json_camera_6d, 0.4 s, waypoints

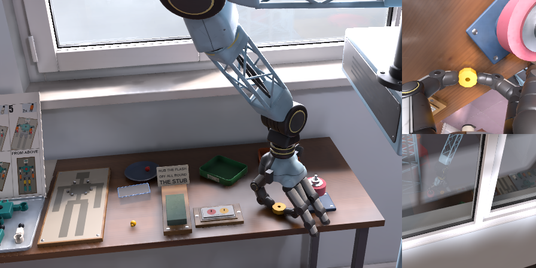R 207 201 1304, 4 88 48, 77 28 -58, 29, tips 0 -29 157, 30 114 166, 0 23 160, -30 115 164. Camera 824, -4 -87 -48
{"arm": {"position": [0.207, 0.201, 1.304], "rotation": [0.641, -0.388, 0.662, 0.766, 0.278, -0.579], "gripper": 0.029, "thumb": [0.000, -0.029, 0.157], "index": [0.030, 0.114, 0.166], "middle": [0.000, 0.023, 0.160], "ring": [-0.030, 0.115, 0.164]}}

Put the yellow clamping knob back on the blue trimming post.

{"arm": {"position": [0.205, 0.169, 1.287], "rotation": [0.641, -0.388, 0.662, 0.767, 0.281, -0.578], "gripper": 0.014, "thumb": [0.000, -0.025, 0.156], "index": [0.030, 0.103, 0.173], "middle": [0.000, 0.018, 0.158], "ring": [-0.030, 0.102, 0.173]}}
